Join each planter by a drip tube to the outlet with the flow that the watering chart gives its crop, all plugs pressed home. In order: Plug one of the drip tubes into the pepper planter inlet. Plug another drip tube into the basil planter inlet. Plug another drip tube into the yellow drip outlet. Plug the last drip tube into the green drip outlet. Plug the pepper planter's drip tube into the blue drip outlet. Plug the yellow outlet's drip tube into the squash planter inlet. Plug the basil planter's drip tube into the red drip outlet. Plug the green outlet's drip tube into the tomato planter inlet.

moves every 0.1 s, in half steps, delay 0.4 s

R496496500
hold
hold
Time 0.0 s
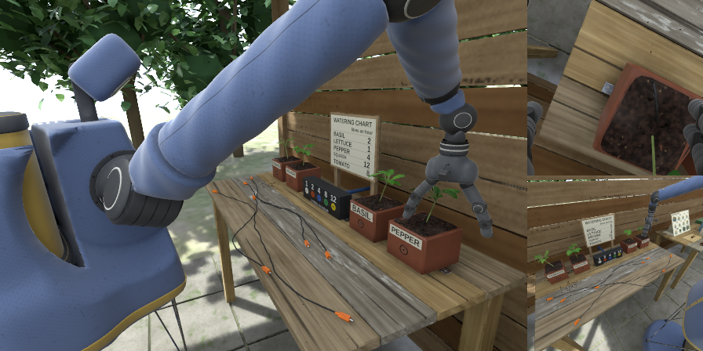C517 R615590425500600500432500573152t500408677i515590678m485590678e540466349

R498496499
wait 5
R494496500t500501500i500499500m500499500
R473496498t500509500i500491500m500491500
R450496496t500512500i500488500m500488500
R434496495500508500500t500511499i500489499m500489499
R430496493500516500500t500508499i500490499m500490499
R430498493500522500500t500507500i500489500m500489500
R430498493500528500500t500506500i500488500m500488500
R429496495499530502500t500506500i500488500m500488500
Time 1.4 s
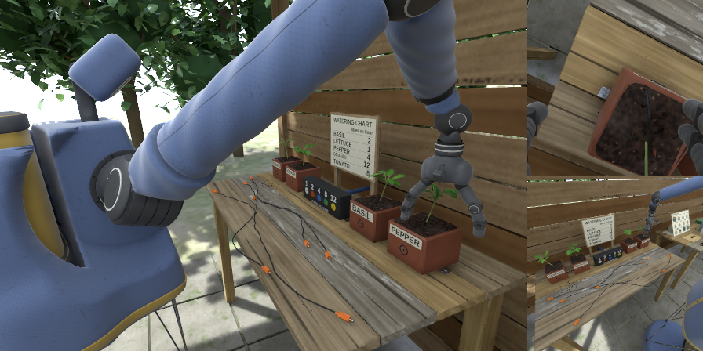C517 R608590425501600500432500574139t500418677i515580679m485580679e538466344

R427496495499532502500t500507500i500488500m500488500
R429496495499530502500t500508500i500488500m500488500
R429498495499530502500t500508500i500488500m500488500
R434498495499526502500t500509500i500488498m500488498
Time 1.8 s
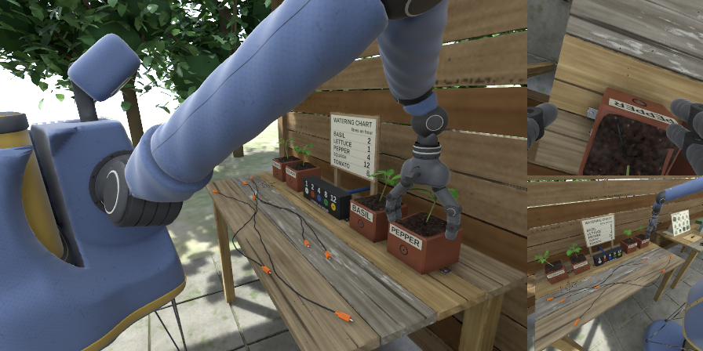C517 R594590423501600500446501584116t500427677i515566678m485566678e535468335

R440496495499520502500t500509500i500488492m500488492
R463496497t500510500i500488487m500488487
Rt500510500i500488485m500488485
R496498500t500510497i500489490m500489490
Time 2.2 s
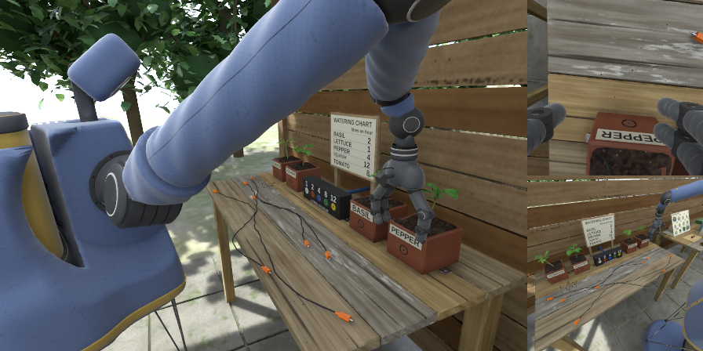C517 R579590422501600500466501594092t500437677i515551678m485551678e532470328

Rt500512490i500490495m500490495
R497496501500502500500t500512485i500491498m500491498
Rt500512485
Rt500510491i500496500m500496500
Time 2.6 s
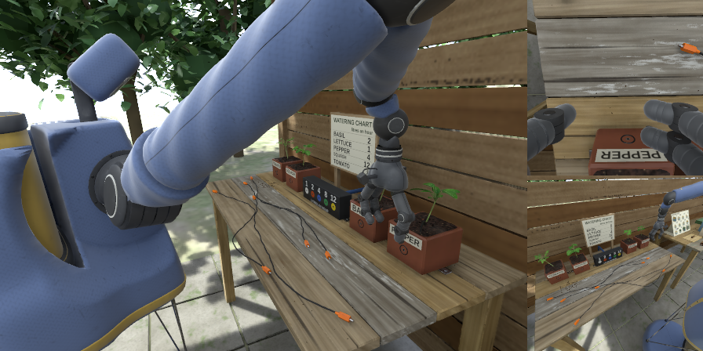C517 R573590422500600500472500596063t500449677i515534663m485534663e531471326

Rt500508496i500498500m500498500
Rt500506499 B500502501
Rt500505500 B501506502
B503513504
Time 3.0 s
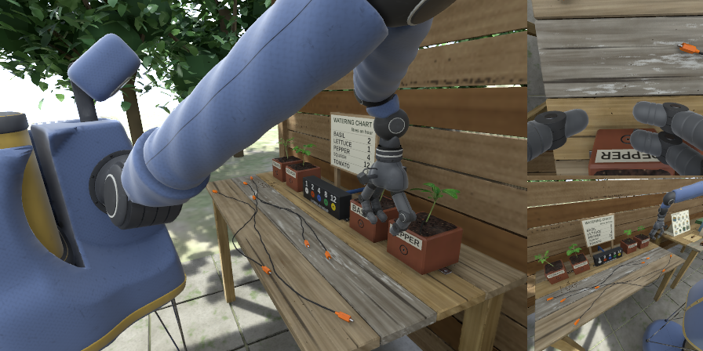C517 R573590422500600500473500596038t500465660i515525660m485525660e531471326

R495496502t500504499i500498499m500498499 B504521507
Rt500502500i500499500m500499500 B505529510
Ri500498499m500498499 B507536513
Ri500501501m500501501 B508542514
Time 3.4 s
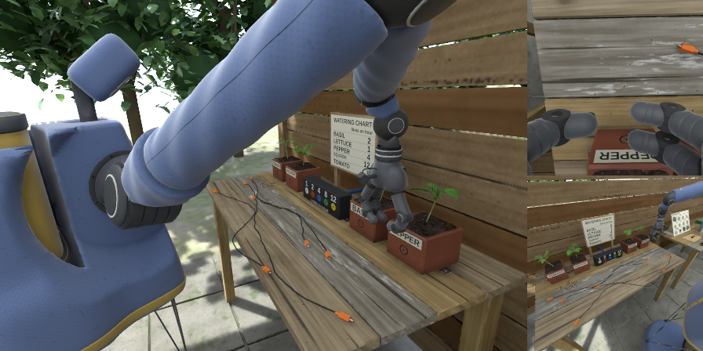C517 R573590423500600500473500596029t500473658i515524660m485524660e530471329

Ri500501500m500501500 B509548516
B509553518
B510559521
B511563522
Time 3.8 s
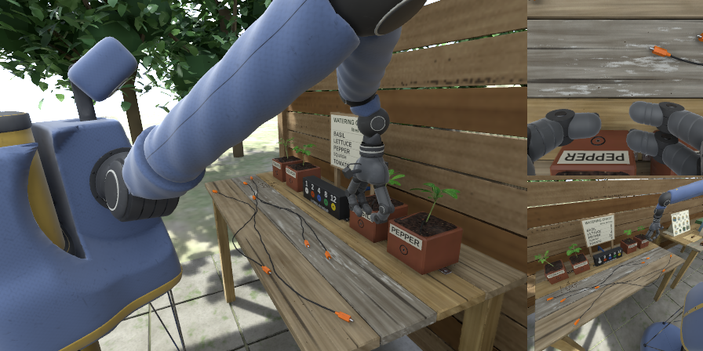C517 R567590438500600500470500595025t500475658i515522660m485522660e527471341

B512567523
B512570524
B512572525
B512574525
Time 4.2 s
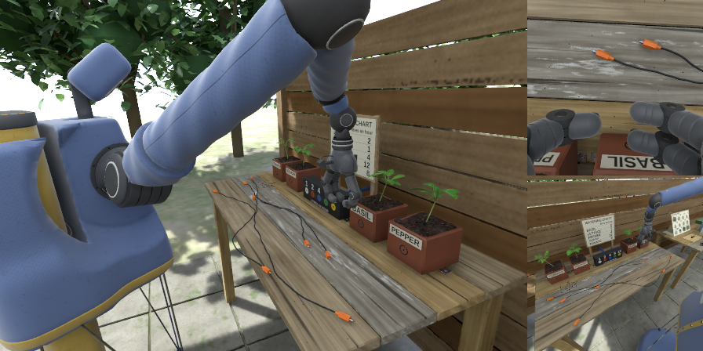C517 R551590470500600500465500594026t500475658i515523660m485523660e516471375

B513575526
B513574526
B512573525
B512572524
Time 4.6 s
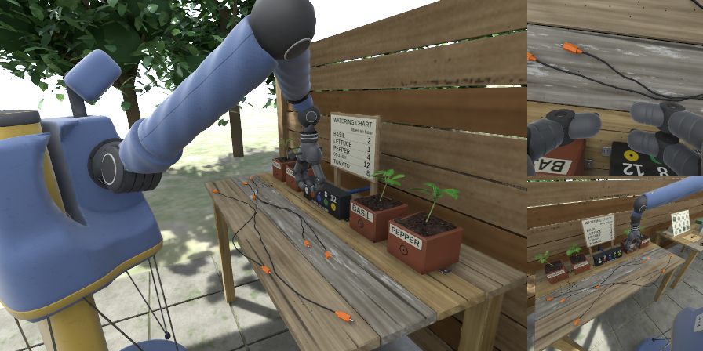C517 R531590507500600500458500591026t500475658i515523660m485523660e503471410

B512569524
B512566523
B511562521
B510557520
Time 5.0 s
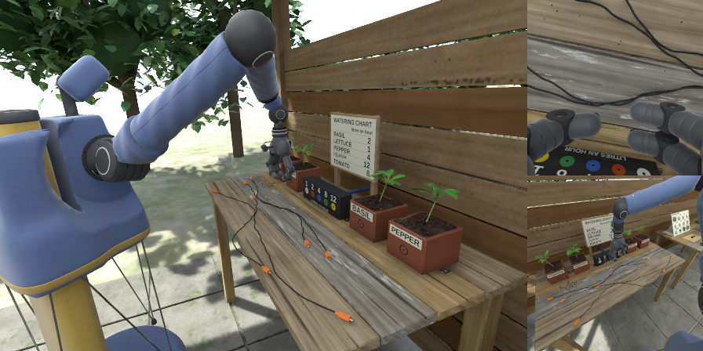C517 R507590544500600499452501587026t500475658i515523660m485523660e486471445

B509553518
B508547516
B507541514
B506534512
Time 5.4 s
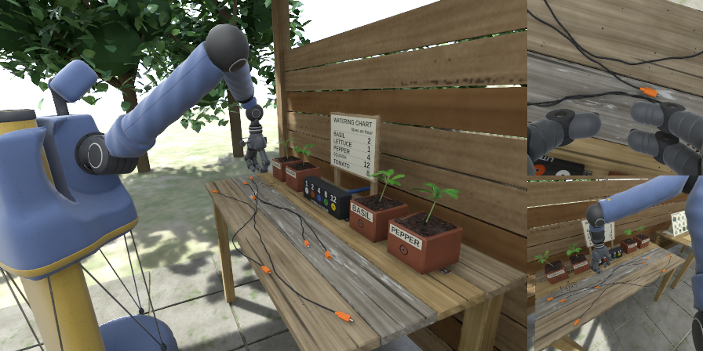C517 R484590575500600499446501584026t500475658i515523660m485523660e470471474

B505528510
B504520507
B502513504
hold
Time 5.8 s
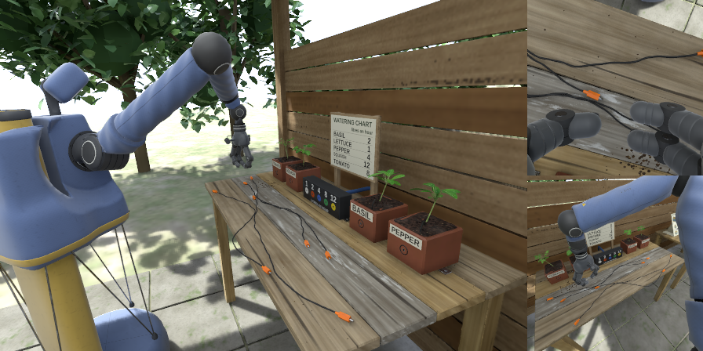C517 R466590595500600499442501582026t500475658i515523660m485523660e458471492

hold
hold
hold
hold
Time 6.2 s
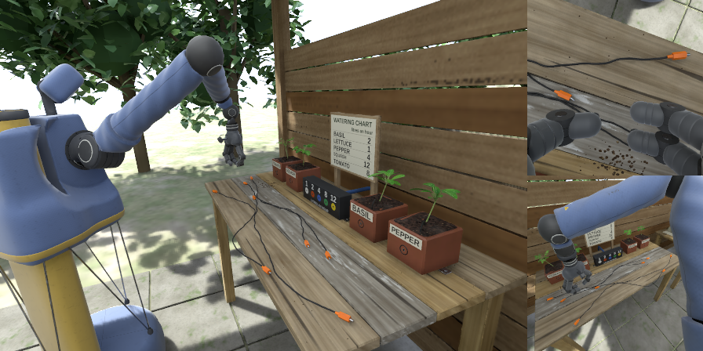C517 R459590603500600499441501581026t500475658i515523660m485523660e453471498

R496496500
hold
hold
R508500477500510500500
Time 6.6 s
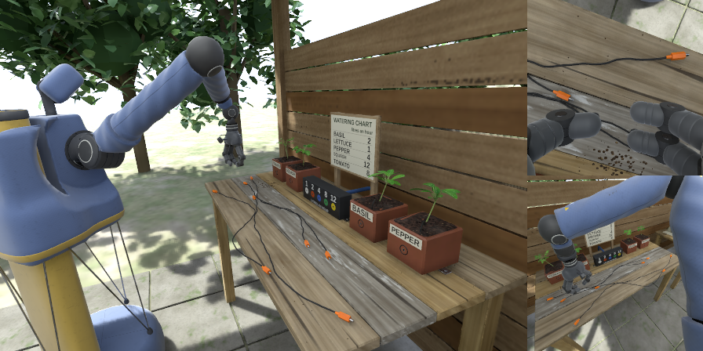C517 R459590603500600500441500581026t500475658i515523660m485523660e453471499

R520502456500520500500e494506459
R534504431500530500500e484504439
R541504417500534500500e484510428
R545508406500538500500e475502425
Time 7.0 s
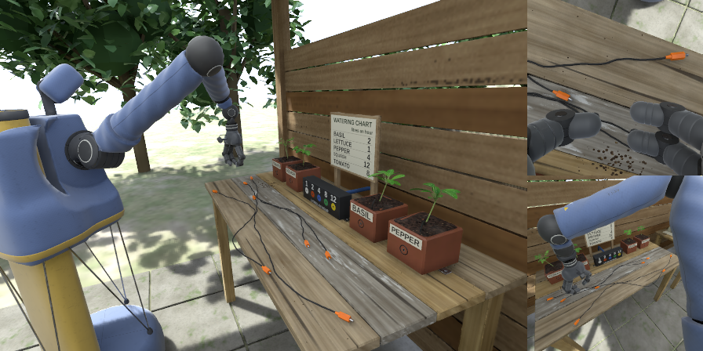C517 R459590603500600500441500581026t500475658i515523660m485523660e454472497

R549510401498540499500e472502426
R550510399499538497500e475514425
R552510400499538497500
R552508400498538499500
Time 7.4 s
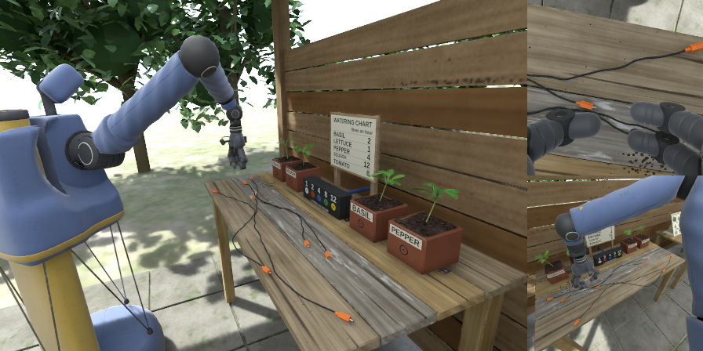C517 R466591590499600500457500590026t500475658i515523660m485523660e451473486

R551508402496540499500
R549508401496540499500
R550508399497538497500
R550508399499538497500
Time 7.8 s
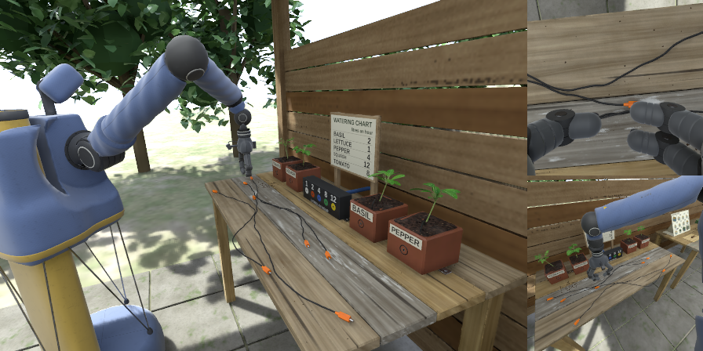C517 R478595567499600501487499599026t500475658i515523660m485523660e443476465

R553508398498538499500e471496464
R552508400498538499500
R554508400498538499500
R551510402498540499500
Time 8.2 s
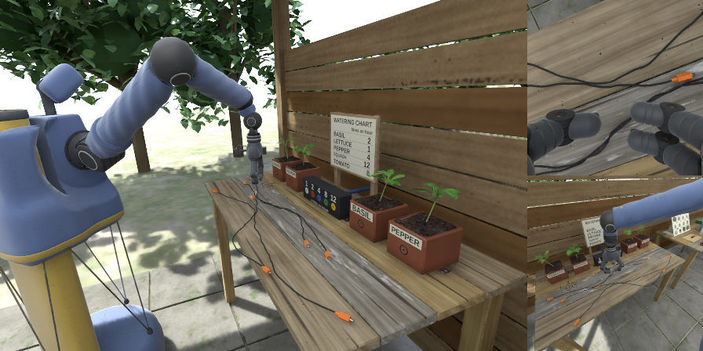C517 R488597549499600500512500599026t500475658i515523660m485523660e438477456

R552508400499540497500
R549508401499538497500
R549508401498538499500
R551508402498538499500
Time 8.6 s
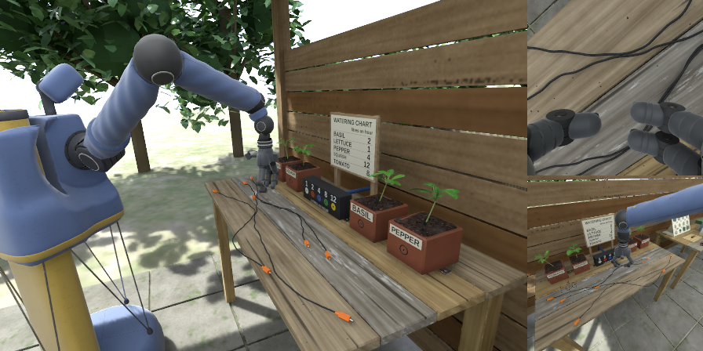C517 R501600525499600500542500591026t500475658i515523660m485523660e431477447

R551510402498538499500
R552510400499538497500
R551510402499538497500
R551508402498538499500
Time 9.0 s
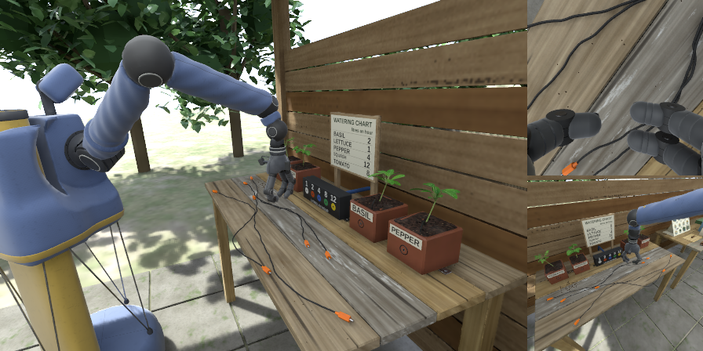C517 R512602504499600501566501575026t500475658i515523660m485523660e428478442

R551510402498540499500
R551514404496538499500
R550518405496538499500
R545524414498538499500
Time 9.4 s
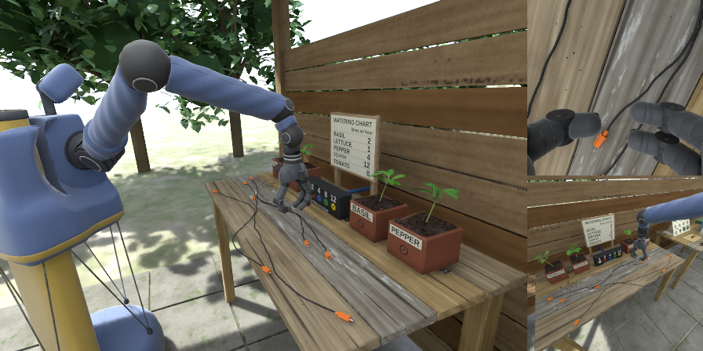C517 R523605483499600501584500554026t500475658i515523660m485523660e428482439

R539528423499538497500
R530526443499532497500
R522520459498526499500
R509510480498514499500
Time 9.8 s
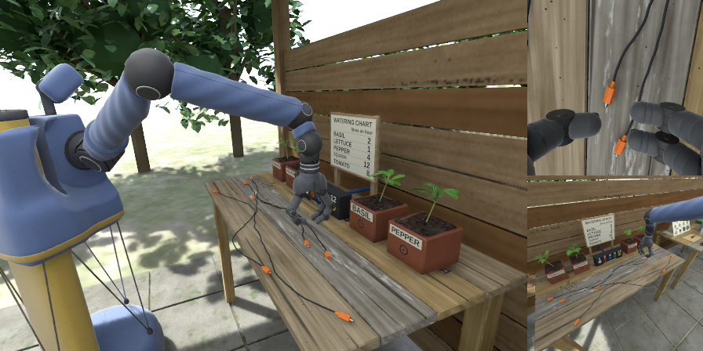C517 R534609463499600500596501528026t500475658i515523660m485523660e432488439

hold
R497496501
hold
hold
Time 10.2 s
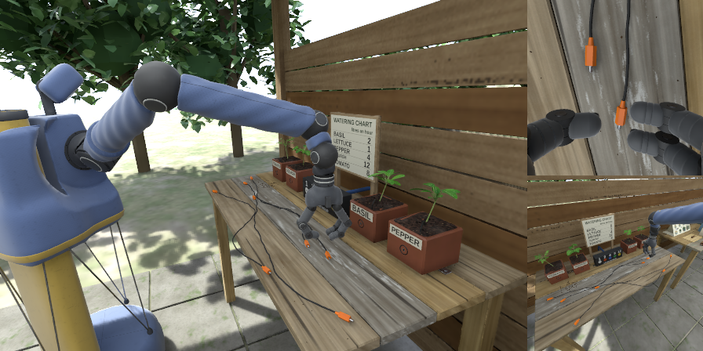C517 R540615451499600501600501507026t500475658i515523660m485523660e435494439

hold
R497496503
hold
R497494503
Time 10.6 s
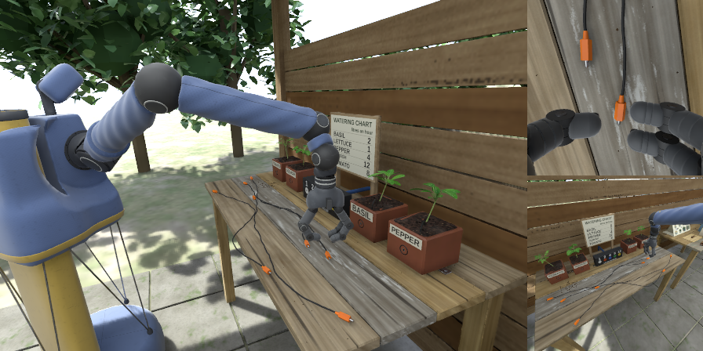C517 R540615451499600500600501506026t500475658i515523660m485523660e434493438

hold
hold
hold
R502516505500502500500
R507534511500504500500
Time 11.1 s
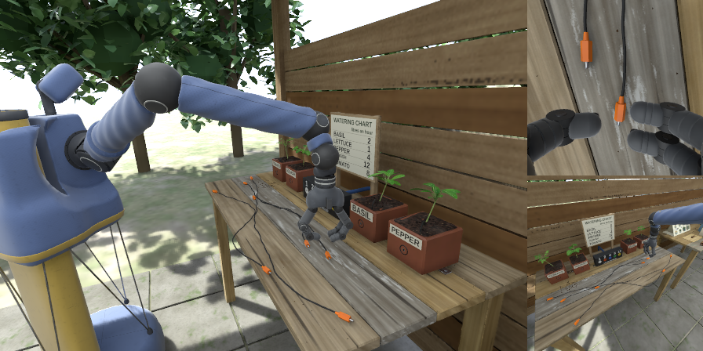C517 R540614451499600500600501507026t500475658i515523660m485523660e434493438

R508548514500506500500
R507546509
R502542505499502497500
R499534502
R496522500
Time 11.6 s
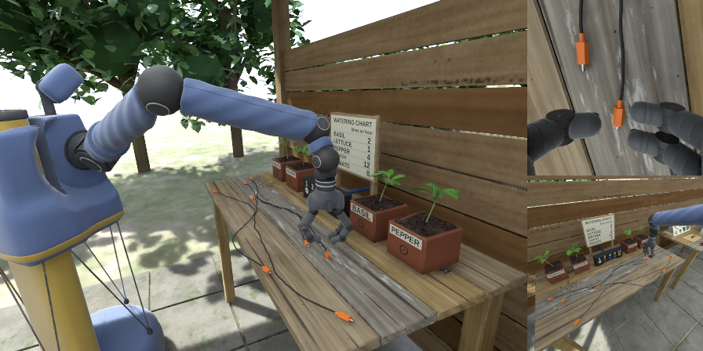C517 R541618452499600500600501505026t500475658i515523660m485523660e436496439

R497514501
hold
R497504501i500500501m500500501
Rt500500501
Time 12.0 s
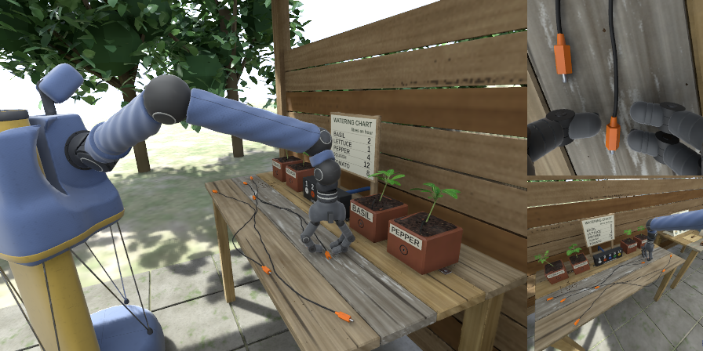C517 R542628453500600500600500503026t500475658i515523660m485523660e439501439

hold
R497502501
R499498504i500501501
R498496506m500501501
Rt500500501i500501501m500501501
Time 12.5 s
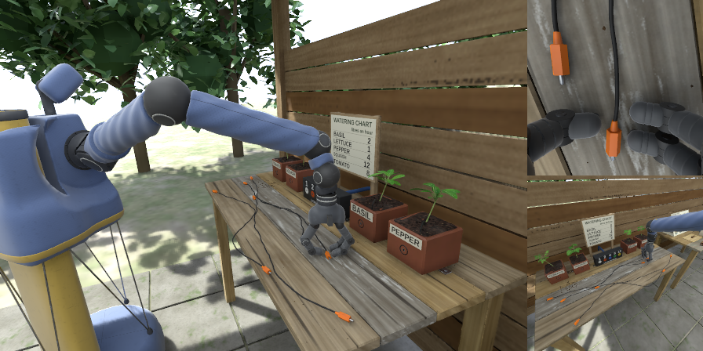C517 R542629453500600500600500503025t500475658i515523660m485523659e439502439

R497500503
Rm500501501
hold
Rm500501501
hold
Rt500504500i500496501m500496501
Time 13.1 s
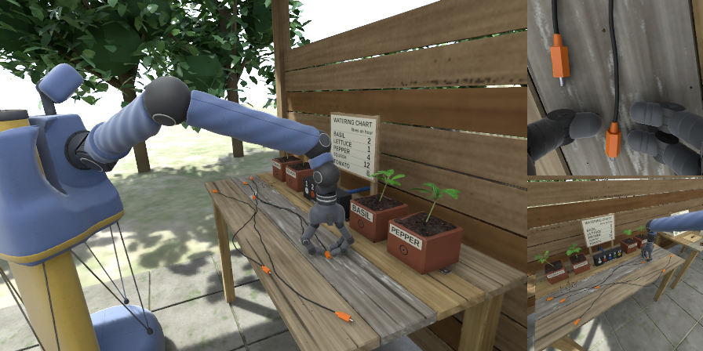C517 R542629454500600500600500503025t500476659i515523660m485523660e438501439

R499500502t500505500i500495500m500495500
R499498502i500495500m500495500
Rt500503500i500495500m500495500
Rt500503500i500495500m500495500
Rt500503500i500495500m500495500
Rt500503500i500495500m500495500
Rt500504500i500495500m500495500
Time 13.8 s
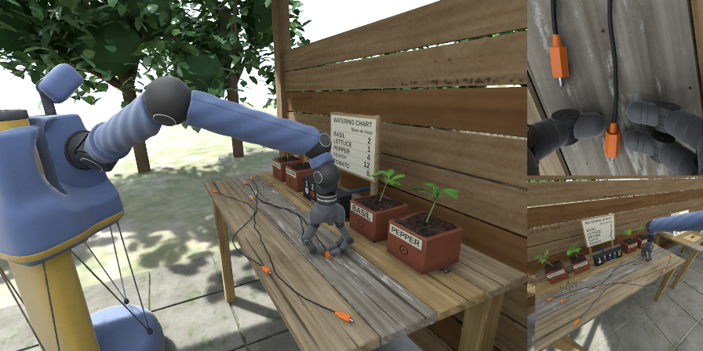C517 R542629454500600500600500503016t500480659i515519660m485519660e439502439

Rt500504500i500495500m500495500
Rt500499500i500495500m500501500
Rt500503498i500498499m500497499
Ri500498498m500496498
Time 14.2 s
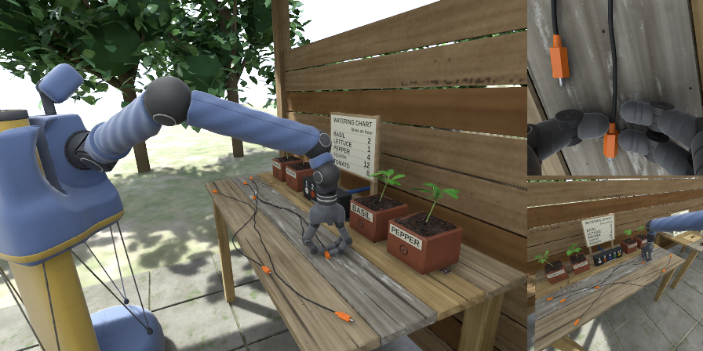C517 R542629454500600500600500503007t500483659i515513660m485513660e439501439

hold
hold
hold
hold
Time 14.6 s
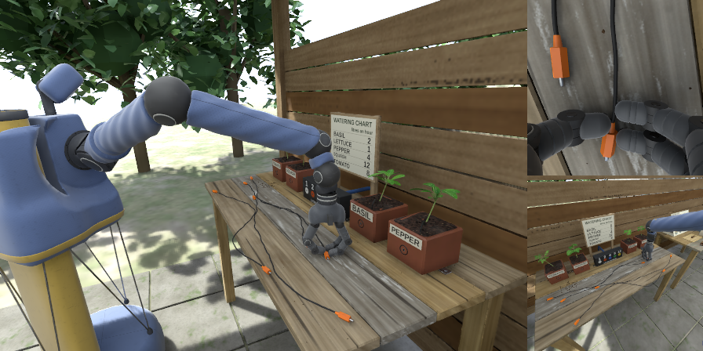C517 R542629454500600500600500503003t500485658i515509660m485512660e439502439

R497496501
R497492501
R497486501
R498480499
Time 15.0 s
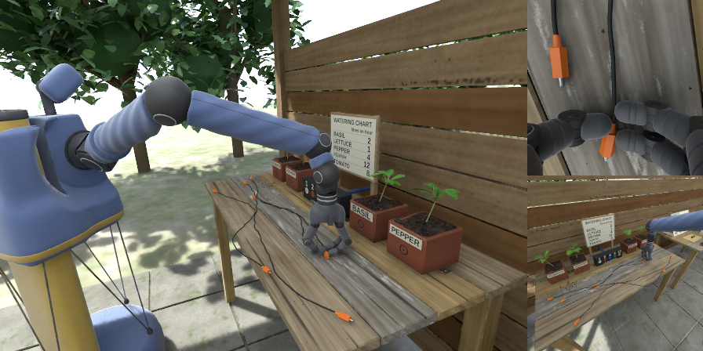C517 R542629454500600500600500503002t500485658i515509659m485511660e439501439

R498474499
R496468499
R496464499
R498474499
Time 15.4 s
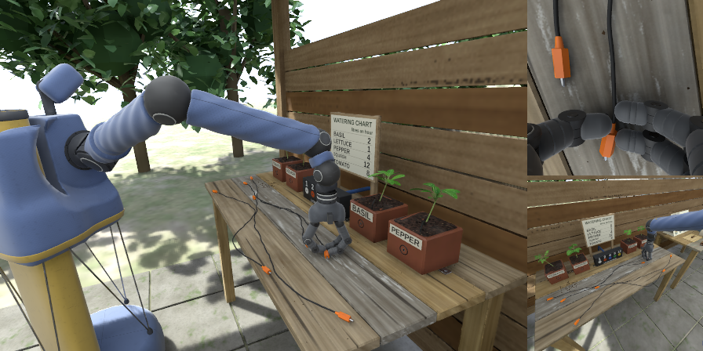C517 R542627454500600500600500503002t500485658i515509659m485511660e438501439

hold
hold
R497498501
hold
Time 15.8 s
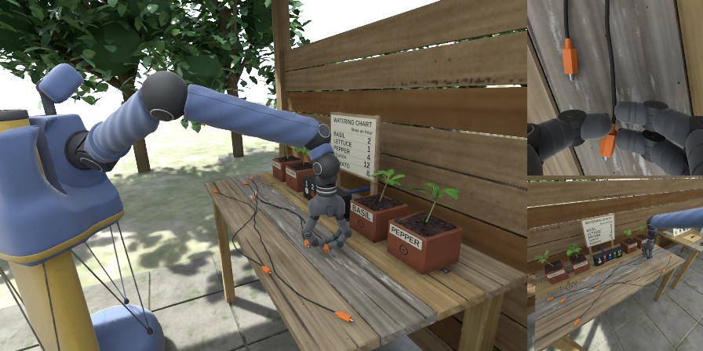C517 R542621454500600500600500503002t500485658i515509659m485511660e437498439

R496494500
R496494500
hold
hold
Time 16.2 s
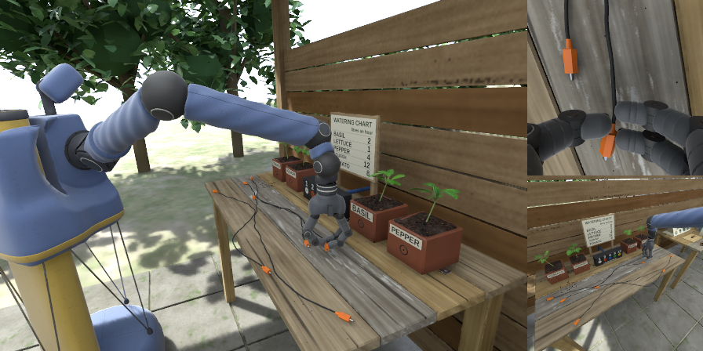C517 R542621454500600500600500503002t500485658i515509659m485511660e437498439

R502486494500492500500
R508476490500480500500
R511468487500470500500
R511470487500464500500
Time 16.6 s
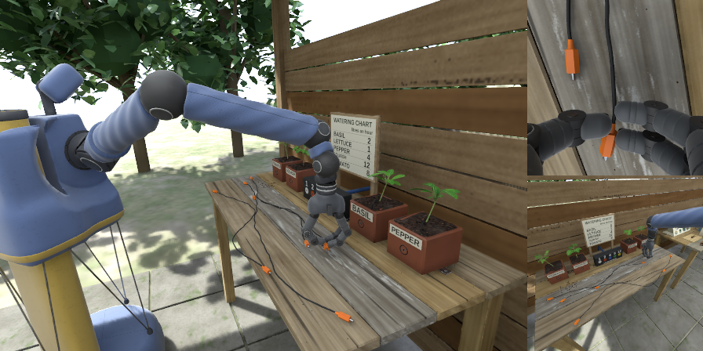C517 R542621454500600500600500503002t500485658i515509659m485511660e437498439

R513472483500462500500
R513472481500462500500e518486532
R513474481500462500500e518488532
R513474481501462498500e519490530
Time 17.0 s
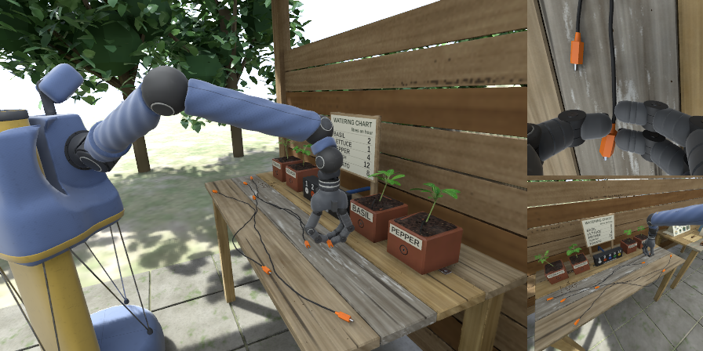C517 R544616452500600500598500522002t500485658i515509659m485511660e438494442

R513478481501462498500
R517478478501462498500
R517482478500462500500
R518484479500462500500
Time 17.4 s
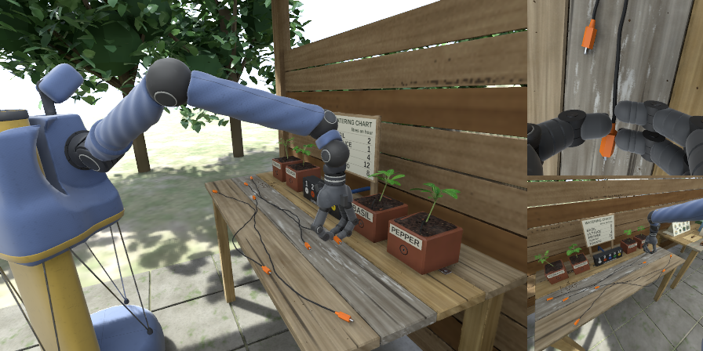C517 R548611448500600500588500548002t500485658i515509659m485511660e439489447

R517486478500462500500
R518486475499460497500
R518490475499462497500
R519492477501462498500
